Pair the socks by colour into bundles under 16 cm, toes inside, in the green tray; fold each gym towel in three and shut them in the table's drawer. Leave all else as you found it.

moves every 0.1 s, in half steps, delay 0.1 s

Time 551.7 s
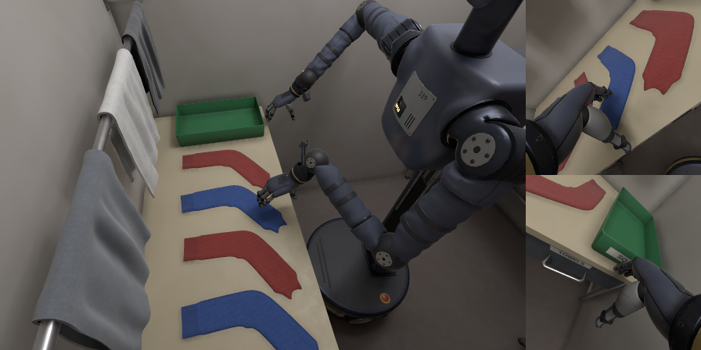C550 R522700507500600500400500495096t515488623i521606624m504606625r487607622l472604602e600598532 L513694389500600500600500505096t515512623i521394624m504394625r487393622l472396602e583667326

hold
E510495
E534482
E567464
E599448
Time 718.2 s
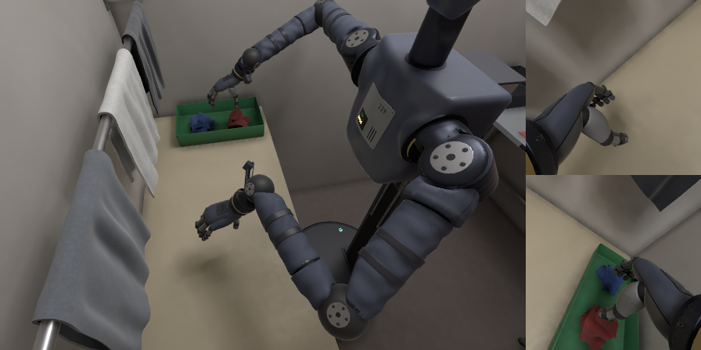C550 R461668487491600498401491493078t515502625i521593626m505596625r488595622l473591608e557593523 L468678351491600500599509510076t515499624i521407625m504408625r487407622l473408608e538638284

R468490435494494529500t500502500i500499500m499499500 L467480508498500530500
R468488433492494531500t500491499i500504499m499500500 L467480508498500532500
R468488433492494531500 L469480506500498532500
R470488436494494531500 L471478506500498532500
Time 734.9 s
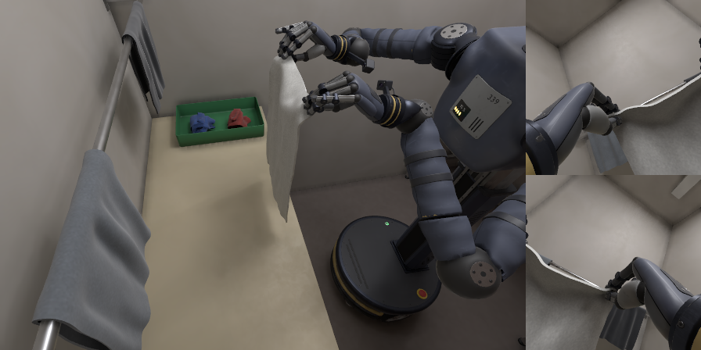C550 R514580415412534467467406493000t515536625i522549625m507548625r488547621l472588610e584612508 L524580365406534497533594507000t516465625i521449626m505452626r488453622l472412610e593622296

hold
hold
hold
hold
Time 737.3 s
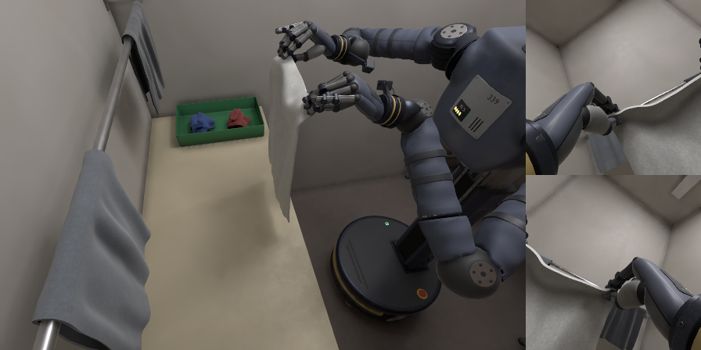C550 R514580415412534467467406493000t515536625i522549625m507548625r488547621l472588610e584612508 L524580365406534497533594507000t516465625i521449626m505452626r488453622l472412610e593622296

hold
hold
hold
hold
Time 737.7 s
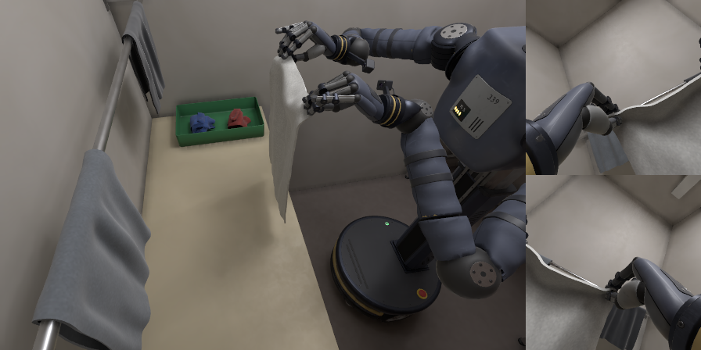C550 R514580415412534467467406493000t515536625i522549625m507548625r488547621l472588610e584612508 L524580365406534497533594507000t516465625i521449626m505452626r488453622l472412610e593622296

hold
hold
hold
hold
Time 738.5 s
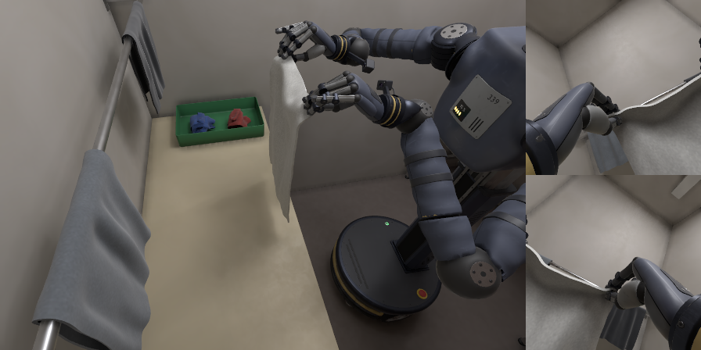C550 R514580415412534467467406493000t515536625i522549625m507548625r488547621l472588610e584612508 L524580365406534497533594507000t516465625i521449626m505452626r488453622l472412610e593622296

hold
hold
hold
hold
hold
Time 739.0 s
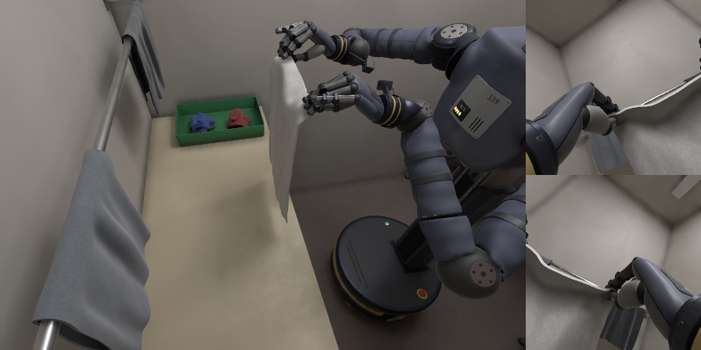C550 R514580415412534467467406493000t515536625i522549625m507548625r488547621l472588610e584612508 L524580365406534497533594507000t516465625i521449626m505452626r488453622l472412610e593622296

hold
hold
hold
R506502501 L506502501
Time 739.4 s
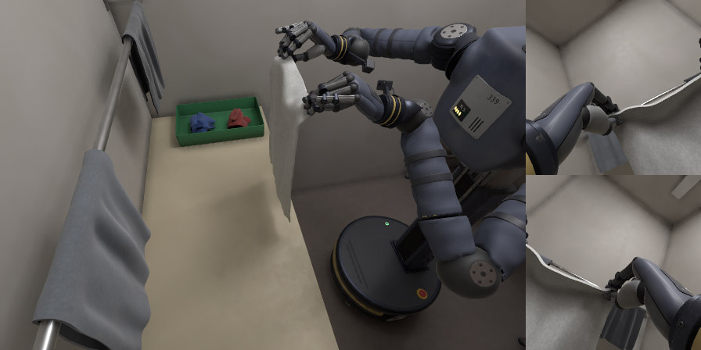C550 R514580415412534467467406493000t515536625i522549625m507548625r488547621l472588610e584612508 L524580365406534497533594507000t516465625i521449626m505452626r488453622l472412610e593622296

R512502500500500502500 L512502500500500502500
R522506501499500506500 L522506499499500506500
R532510500499500508500 L533510498499500508500
R540514499497500508500 L538514499499500508500
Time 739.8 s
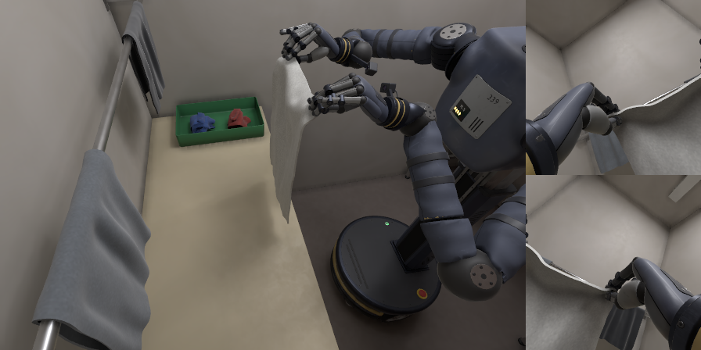C550 R518581415411531467469405493000t515536625i522549625m507548625r488547621l472588610e585613508 L527581365405531497530595506000t516465624i521449626m505452626r488453622l472412610e594623296

R542518500497500510500 L543518498499500510500
R540522499498500512500 L543522498499500510500e522518485
R539526497498500512500 L540526499496500512500
R539530497498500512500e520524505 L538528499496500512500
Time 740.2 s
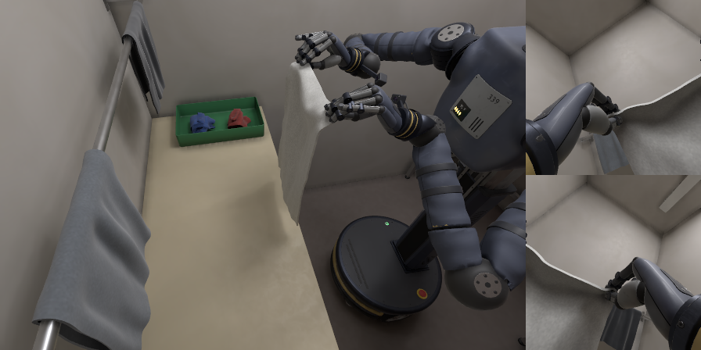C550 R527585415409523466477403495000t515536625i522549625m507548625r488547621l472588610e589618510 L537585365403523497523597505000t516465624i521449626m505452626r488453622l472412610e598627293

R537532497496500512500e520524505 L537532497498500512500
R533534496497500510500 L531534496499500510500
R529538496499500508500 L529538496499500508500
R523540495 L525540495499500506500
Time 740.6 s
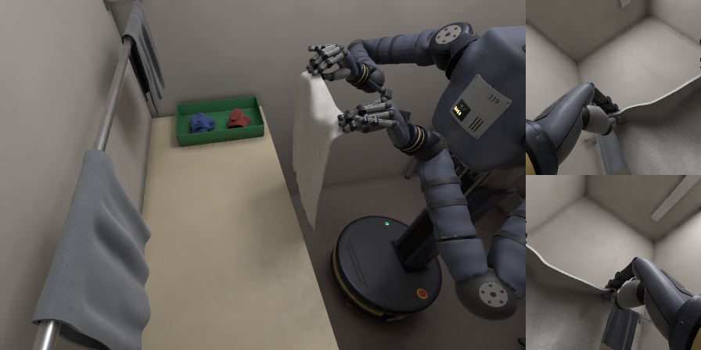C550 R535592415407515466485401497000t515536625i522549625m507548625r488547621l472588610e593624511 L544592365401515497515599503000t516465624i521449626m505452626r488453622l472412610e605633290

R519542495500500502500 L519542495
R517544494 L515544494e526512487
R515544494 L513544496e522510489
R509544495 L508544497500500498500e521514493
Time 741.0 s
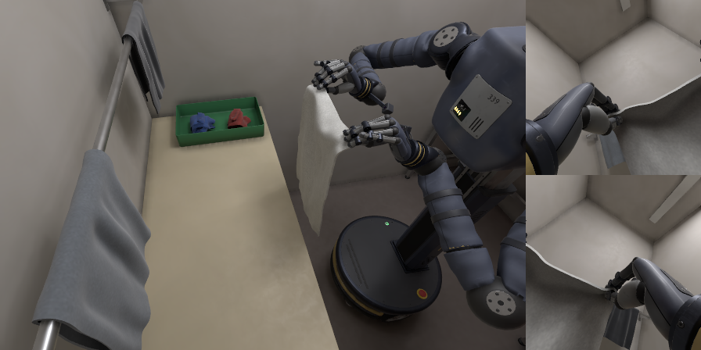C550 R539601413407513466487401497000t515536625i522549625m507548625r488547621l472588610e598630510 L549601364401513497513599503000t516465624i521449626m505452626r488453622l472412610e612637287

R504546499500500498500 L505546497e521514495
R498546500501500494500 L500546498501500494500e519512496
R494544499501500492500 L496544499501500492500e514510500
R492546499501500490500 L492544499501500492500e512508500
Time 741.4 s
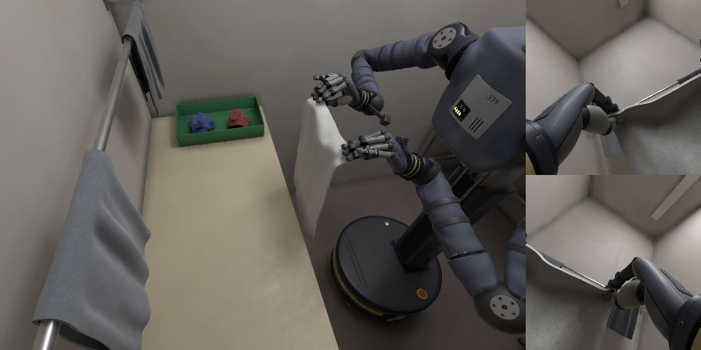C550 R540612413407516466484401497000t515536625i522549625m507548625r488547621l472588610e601633510 L549612363401516497516599503000t516465624i521449626m505452626r488453622l472412610e616640286

R488544498501500492500 L488544498501500492500e510508499
R486538496503500492500 L486538496501500492500e508506501
R486532496503500494500 L486530496501500494500e504504501
R490522499501500496500 L490522499501500496500e502502500
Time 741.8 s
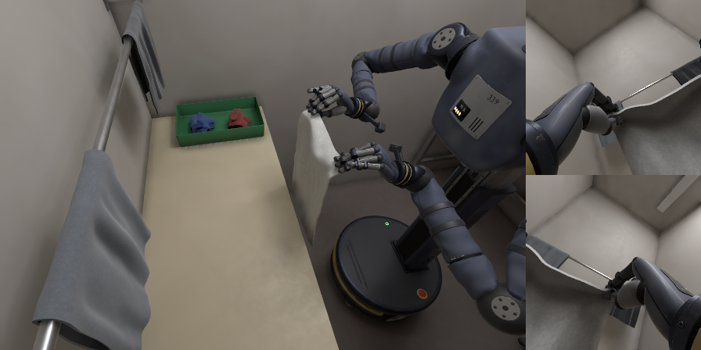C550 R537621412409522466478403495000t515536625i522549625m507548625r488547621l472588610e602635510 L547621362402522497522598504000t516465624i521449626m505452626r488453622l472412610e619642286

R494512499 L494514499501500496500
R498504500500500498500
hold
L500500500
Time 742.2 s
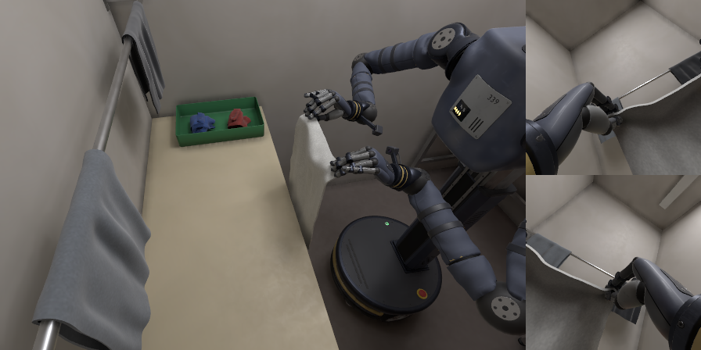C550 R536624412409524466476403495000t515536625i522549625m507548625r488547621l472588610e602636509 L546624362403524497524597504000t516465624i521449626m505452626r488453622l472412610e619642286

R500500500
hold
R496500499 L496500499
R490498499500500498500 L490498499500500498500
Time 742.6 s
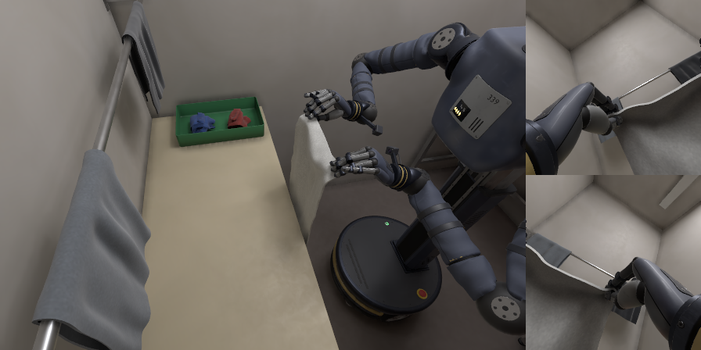C550 R536624412409524466476403495000t515536625i522549625m507548625r488547621l472588610e602636509 L545624362403524497524597504000t516465624i521449626m505452626r488453622l472412610e619642286

R480498495501500494500 L480498495501500494500
R471498494501500490500e481492493 L471498494503500492500i497523489
R461500493502500488500e475488491 L461500493504500488500
R455502492504500488500 L455500492502500486500
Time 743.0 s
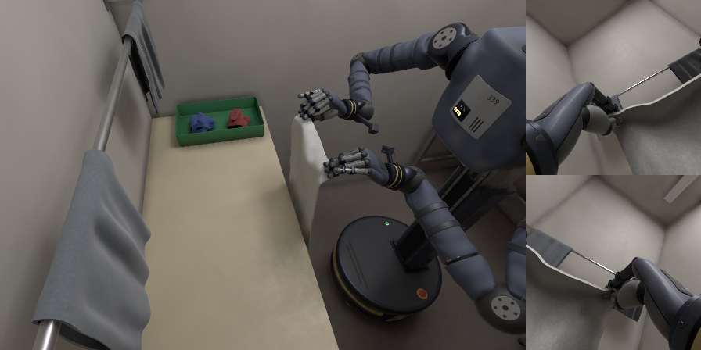C550 R530624411410529466471404495000t515536625i522549625m507548625r488547621l472588610e599635508 L540624361404529498528596506000t516465625i521449626m505452626r488453622l472412610e617641286

R453502492504500488500 L453502490502500486500
R453502492502500486500 L453502490502500486500e480482501
R453502490502500486500 L453502492502500486500e478482501
R453502490502500486500 L453504492504500486500e481484504
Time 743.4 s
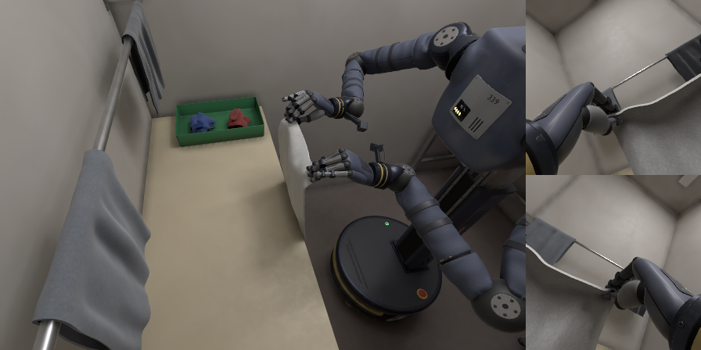C550 R520625409414538467462408493000t515536625i522549625m507548625r488547621l472588610e594634505 L529625359408539498539592507000t516465625i521450626m505452626r488453622l472412610e613638286

R453504492504500486500 L453506492504500486500e483486504
R455504492504500486500 L455506490502500486500e481484504
R455506492502500486500 L455506490502500486500e481486504
R453506492502500486500 L453506492502500486500e481486505
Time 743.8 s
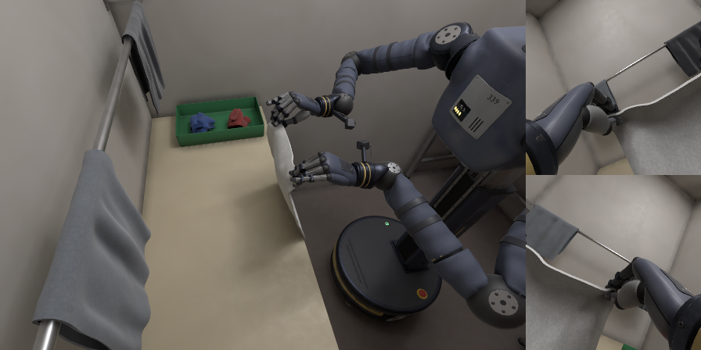C550 R509626407418548468452413491000t515536625i522549625m507548625r488547621l472588610e588631501 L519626357413548499548587509000t516465625i521450626m505452626r488453622l472412610e609635287

R453508492504500488500 L453508492502500488500e481486507
R455512492503500490500 L455510492503500490500e483490508
R457514492501500490500 L457514490503500492500e487492508
R457516492501500492500 L457516490501500492500
